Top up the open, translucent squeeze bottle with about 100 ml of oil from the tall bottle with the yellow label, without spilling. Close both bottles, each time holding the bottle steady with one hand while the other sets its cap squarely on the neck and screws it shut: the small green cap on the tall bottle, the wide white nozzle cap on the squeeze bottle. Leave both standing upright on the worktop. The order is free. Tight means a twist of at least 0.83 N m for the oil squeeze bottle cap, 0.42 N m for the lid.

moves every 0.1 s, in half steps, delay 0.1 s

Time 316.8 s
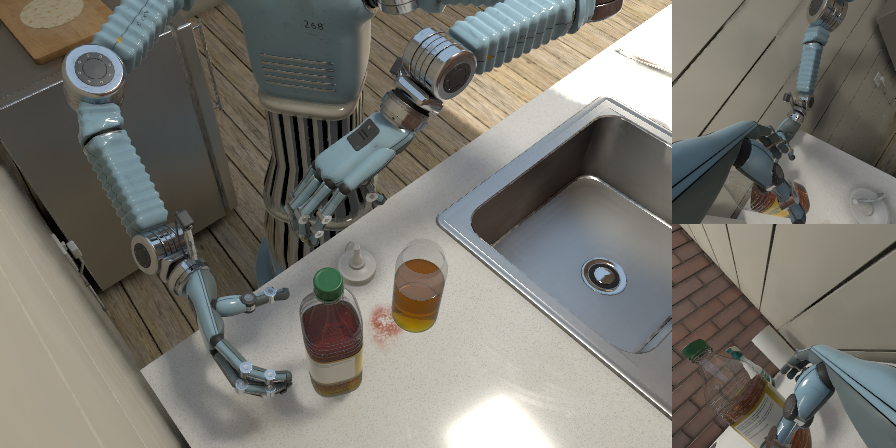C552 R474684348599514507507500400108t516523626i525655627m507655627r489656622l473654604e399646439 L499663383515598490590490544095t516467627i525355627m506355627r489354622l473351606e585611446

R427458548500512500500 L522586534509474518500
R428458552499512498500 L521578531508478516500
R429458554499512498500 L516558524507484512500
R429458554500512500500e432480572 L509536518506490509500
R429456554500512500500e441464568 L504518509503494503500
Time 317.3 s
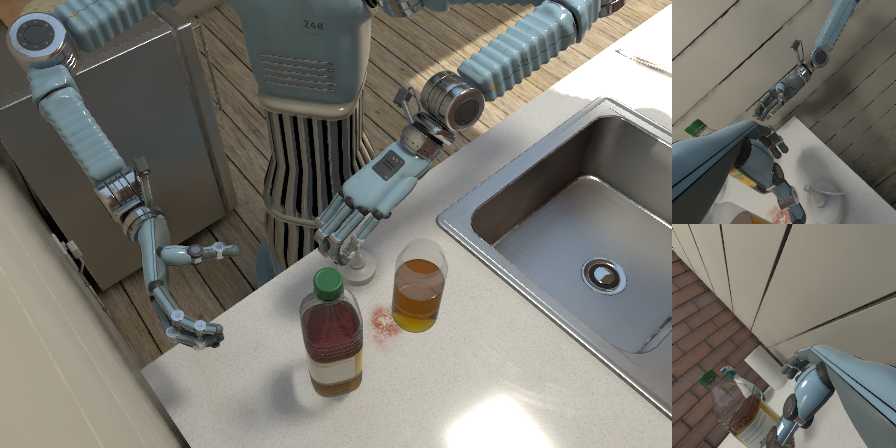C552 R454673360599514494494500400108t516523626i525655627m507655627r489656622l473654604e374644457 L504683392501600499579500561095t516467627i525355627m506355627r489354622l473351606e592614456

R431456553497514499500e449456567
R437462546497512499500e462458558 L500502500500500500500
R446466538499510498500e471466552
R460476531502508499500e481478540
R475484518500504500500e489486526
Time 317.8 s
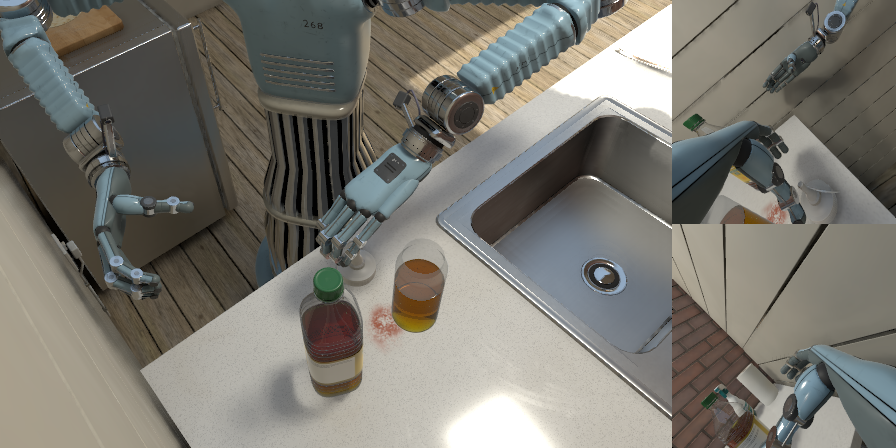C552 R436663373597514482481500402108t516523626i525655627m507655627r489656622l473654604e361632474 L504685393500600500578500562095t516467627i525355627m506355627r489354622l473351606e592615456

R488492509e494492513
hold
hold
R500498500
hold
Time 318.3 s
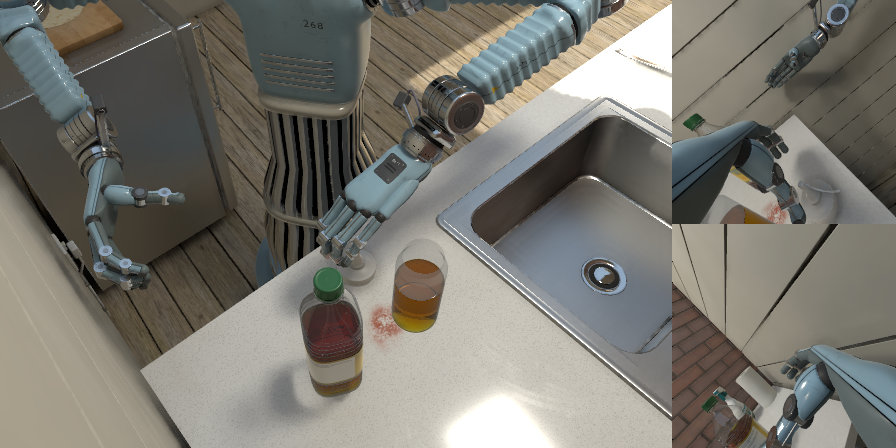C552 R433661374597514481481500402108t516523626i525655627m507655627r489656622l473654604e360630478 L504685393500600500578500562095t516467627i525355627m506355627r489354622l473351606e592615456

hold
hold
R499500498 L499498498
hold
hold
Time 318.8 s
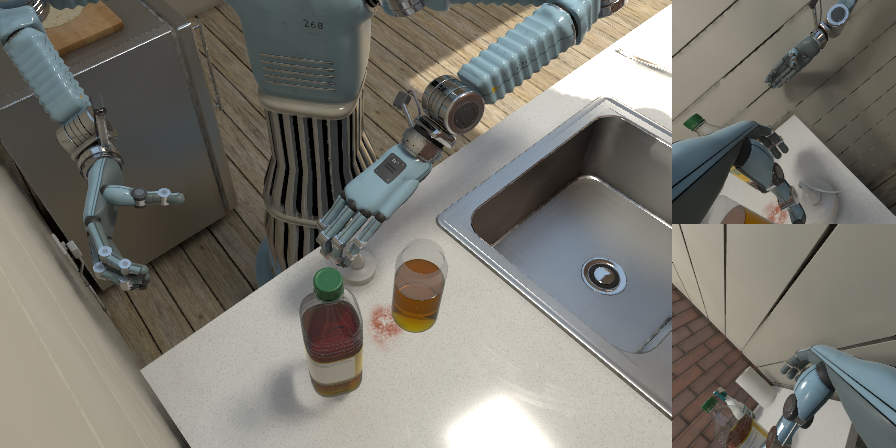C552 R433661374597514481481500402108t516523626i525655627m507655627r489656622l473654604e360630478 L504685392500600500578500562095t516467627i525355627m506355627r489354622l473351606e592615456

hold
L501518502t500495500i500505500m500505500r500505500l500505500
L500540500
L499564498i500505500m500505500r500505500l500504499
L497580499t500495500i500505500m500505500r500505500l500504499
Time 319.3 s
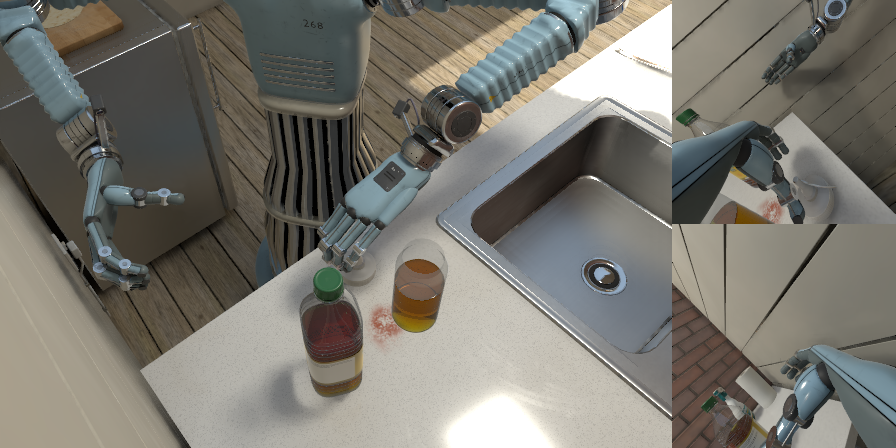C552 R433661374597514481481500402108t516523626i525655627m507655627r489656622l473654604e360630478 L504691392500600500578500562086t516463627i525360627m506359627r489358622l473356607e592616454

L496580501t500495500i500505500m500505500r500505500l500504500
L498568501t500495500i500505500m500505500r500505500l500505500
L501544502t500495500i500505500m500505500r500505500l500505500e495524487
L501524502t499495500i500505500m500505500r500505500l500504500
Lt499495500i500505500m500505500r500505500l500504500
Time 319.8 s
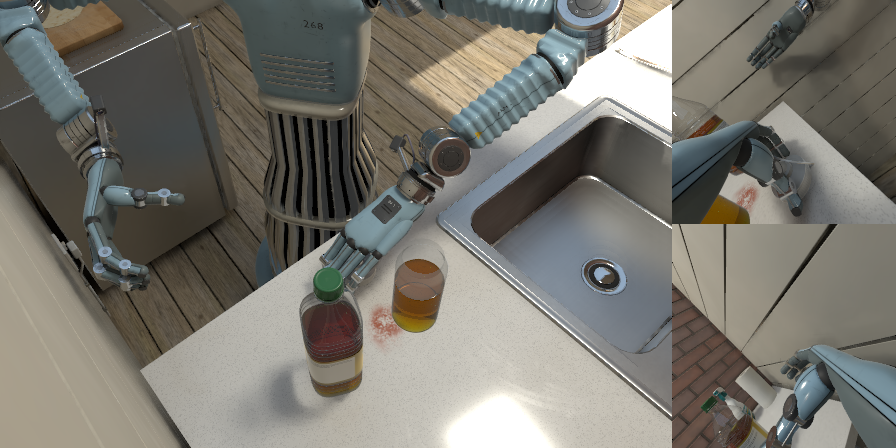C552 R433661374597514481481500402108t516523626i525655627m507655627r489656622l473654604e360630478 L504709392500600500578500562070t517454628i525367627m506367627r489366622l473364606e591626448

L500502500t500499500i500505500m500505500r500505500l500504500
Lt500498500i500502500m500501500r500506500l500506500
Lt500492500i500505500m500502500
Lt500486500i499508500m500504500
Lt501485500i499510500m500505500
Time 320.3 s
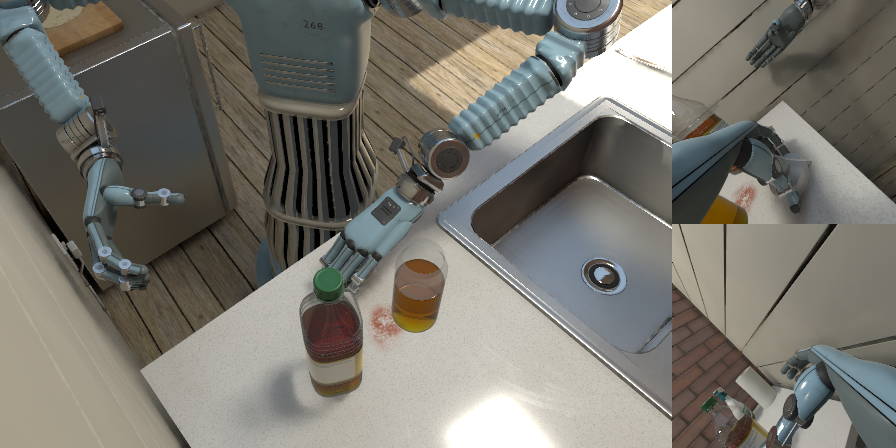C552 R433661374597514481481500402108t516523626i525655627m507655627r489656622l473654604e360630478 L504709392500600500578500562064t516450628i525370627m506369627r489374622l473371606e590627448

Lt501485500i499512500m500508500r500502500l500502500
Li499513500
hold
hold
R510502503501502497500 L500492500
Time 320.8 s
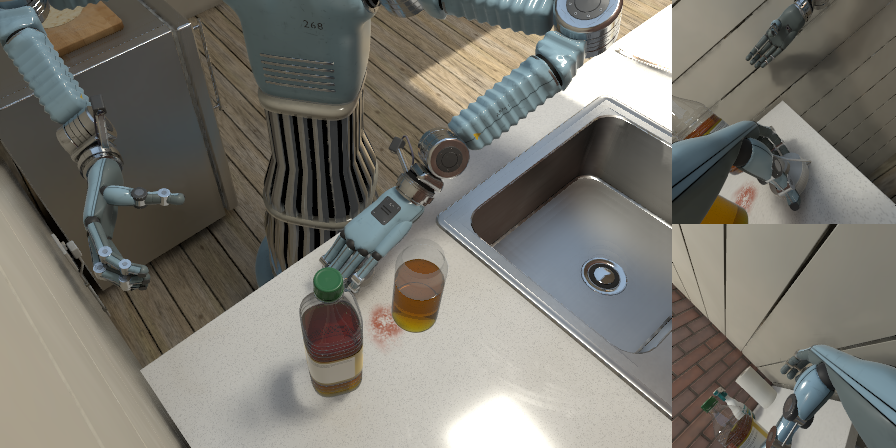C552 R433661374597514481481500402108t516523626i525655627m507655627r489656622l473654604e360630478 L504709392500600500578500562062t516448628i525370627m506369627r489375622l473373606e590627448

R522504506 L500478500
R540508510502502495500 L502458499500498500500
R556512512505502491500 L500438496500494500500
R576516518506502489500 L497420488500488500500
R590520521508504486500 L497410482500482500500
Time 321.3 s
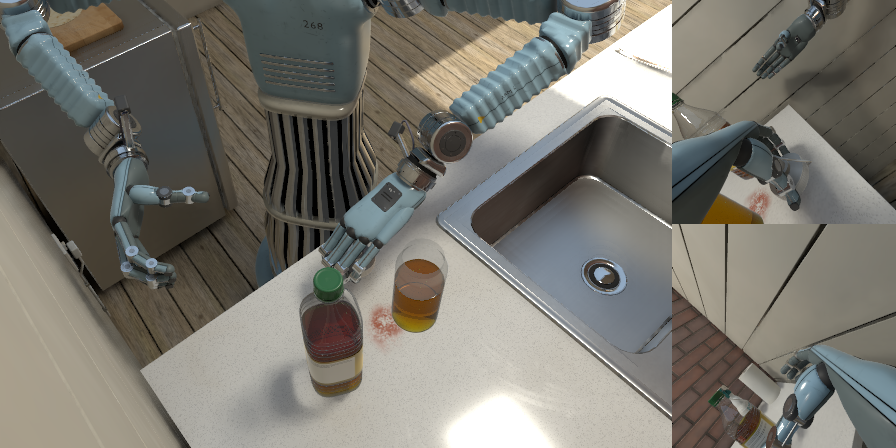C552 R444663376597509479479504402108t516523626i525655627m507655627r489656622l473654604e362630473 L504698391500600500576500565062t516448628i525370627m506369627r489376622l473373606e591622450

R599520521508504486500 L499404475500476500500
R601522521508504486500 L498402467500470500500
R600522519508504486500 L497402465500468500500
R600524519508504486500 L495402465500468500500
R598526513503504490500e573542435 L495400465498468501500
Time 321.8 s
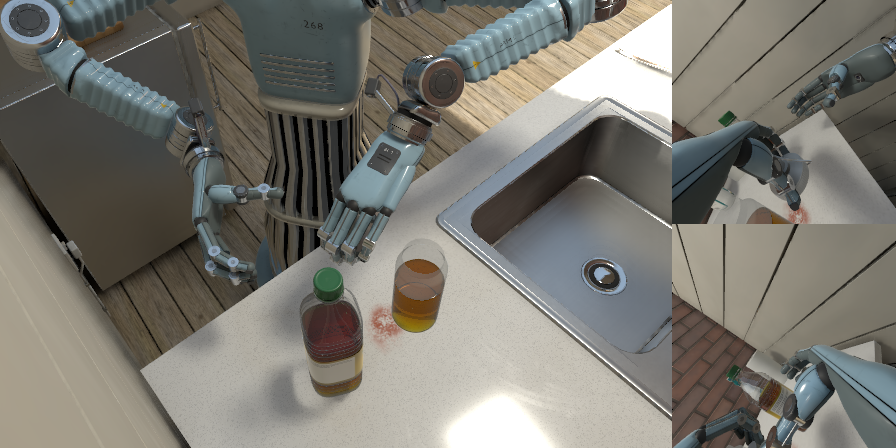C552 R471669381597498475476514404108t516523626i525655627m507655627r489656622l473654604e374636456 L503671383500600501556499583062t516448628i525370627m506369627r489376622l473373606e590614452

R595532506499504496500 L497400465498468501500e476476473
R592538498496506501500 L499404466500468500500e467474466
R589544491493506505500 L500408468500468500500e467476466
R587548485490506508500 L510426477499466498500
R582546485488506509500 L523448487499466498500
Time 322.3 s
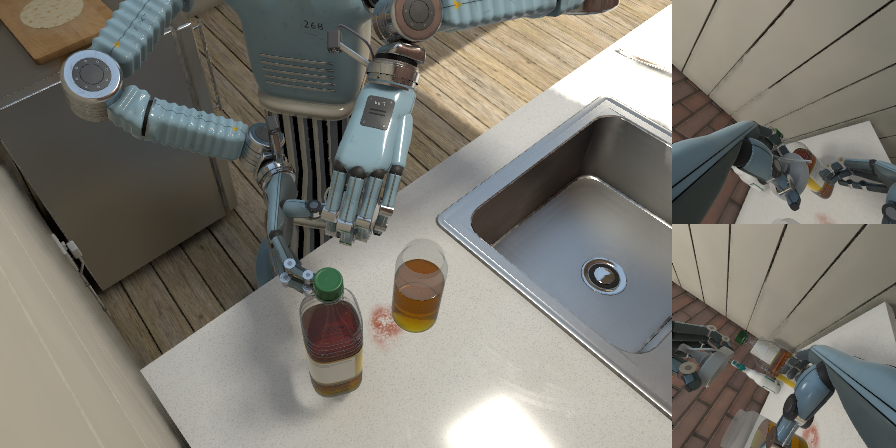C552 R497680381595496470471511405108t516523626i525655627m507655627r489656622l473654604e397650441 L503645374499600501527500596062t516448628i525370627m506369627r489376622l473373606e583608444

R570540487488506509500 L540476497498466501500
R556532489492504507500 L553498505498464501500
R538522492495504504500 L560508511499464498500
R519514495497502503500 L562514515501464497500
R507506497 L563518514501462497500
